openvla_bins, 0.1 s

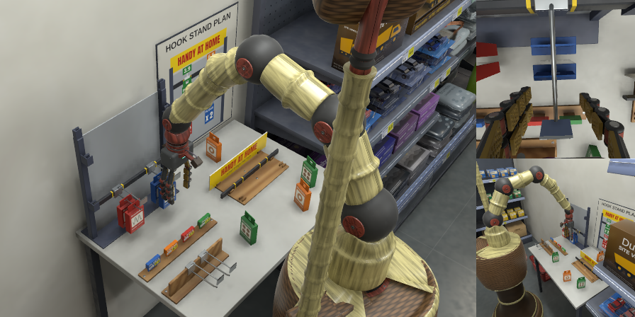R -188 96 1859, -7 74 66, 62 -49 61, 71. Camera 1447, 6 -75 -66

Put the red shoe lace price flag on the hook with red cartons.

137 132 120 129 115 117 60
